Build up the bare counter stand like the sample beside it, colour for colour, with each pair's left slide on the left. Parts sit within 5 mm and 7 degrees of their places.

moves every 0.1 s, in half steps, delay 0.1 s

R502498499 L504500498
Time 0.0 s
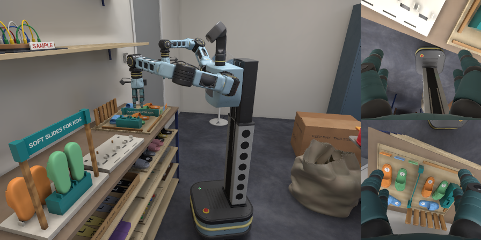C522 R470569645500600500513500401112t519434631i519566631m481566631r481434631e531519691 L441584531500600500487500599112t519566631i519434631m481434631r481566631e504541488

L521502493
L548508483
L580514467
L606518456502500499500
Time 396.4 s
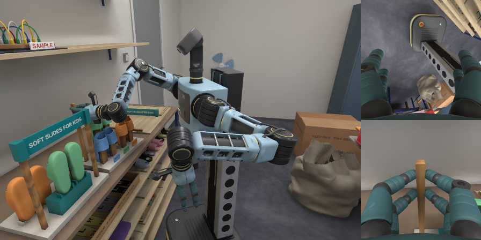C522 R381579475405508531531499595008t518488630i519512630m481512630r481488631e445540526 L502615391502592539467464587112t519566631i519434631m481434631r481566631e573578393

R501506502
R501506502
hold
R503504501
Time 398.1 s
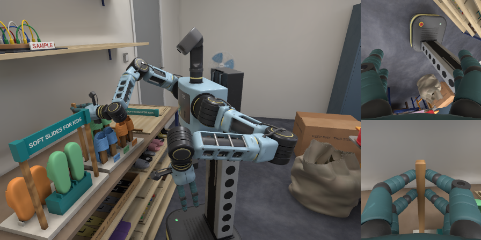C522 R381579476405508531531499595008t518488630i519512630m481512630r481488631e444540526 L502615391502592539467464587112t519566631i519434631m481434631r481566631e573578393

hold
R498504501
R499500503
R500500504
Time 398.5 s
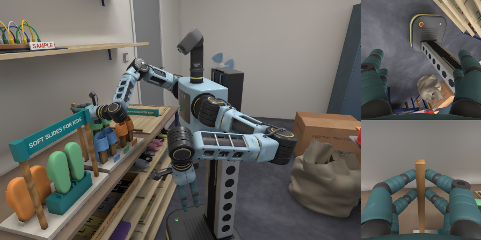C522 R381579476405508531531499595008t519487631i519512630m481512630r481488630e444540526 L502615391502592539467464587112t519566631i519434631m481434631r481566631e573578393

R503500505
R506498506
hold
R505500504
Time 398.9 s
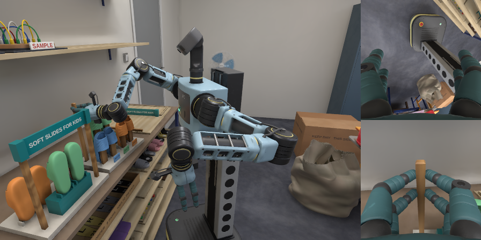C522 R381579476405508531531499595008t519488630i519512630m481512630r481488631e444540527 L502615391502592539467464587112t519566631i519434631m481434631r481566631e573578393

hold
hold
R502496504
R501492502
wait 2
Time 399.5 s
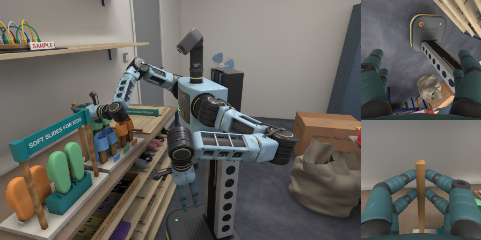C522 R382579476405508531531499595008t518488630i519512630m481512630r481488631e444539527 L502615391502592539467464587112t519566631i519434631m481434631r481566631e573578393

hold
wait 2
R503498501
R505498497497500499500
R505502497
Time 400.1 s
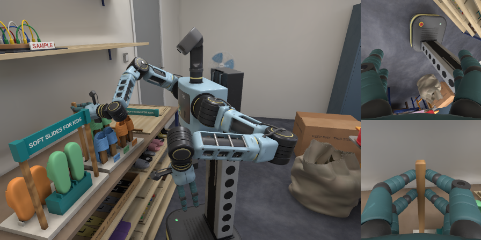C522 R382578476405509531531499595008t518488630i519512630m481512630r481488631e445539527 L502615391502592539467464587112t519566631i519434631m481434631r481566631e573578393

R504508498
R501512502
R501514502
R502516504
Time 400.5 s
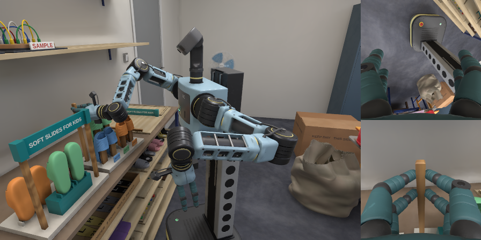C522 R382579475405509531531500595008t519488630i519512630m481512630r481488630e445540526 L502615391502592539467464587112t519566631i519434631m481434631r481566631e573578393

R501498502
R499498503
hold
Rt500510496r501520489
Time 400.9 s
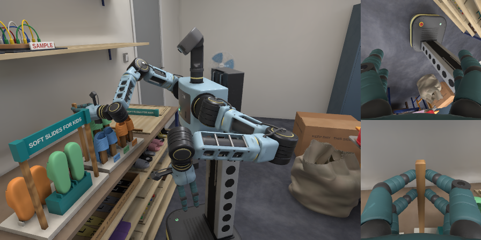C522 R382579475405509531531500595008t519488630i519512630m481512630r481488631e445540526 L502615391502592539467464587112t519566631i519434631m481434631r481566631e573578393

Ri501484493
hold
hold
R501496502501500502500
R501492502499498503500
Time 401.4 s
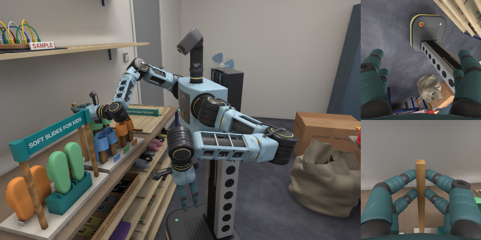C522 R382579475405509531531500595008t519488630i519512630m481512630r481488630e445540526 L502615391502592539467464587112t519566631i519434631m481434631r481566631e573578393

hold
hold
R502496504500500500500
R502498504
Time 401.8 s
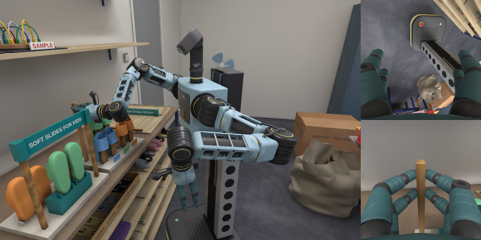C522 R382578475405508531531500595008t519488630i519512630m481512630r481488630e445539526 L502615391502592539467464587112t519566631i519434631m481434631r481566631e573578393

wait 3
R502500504500502500500
R502504504
R502508504
R501512502
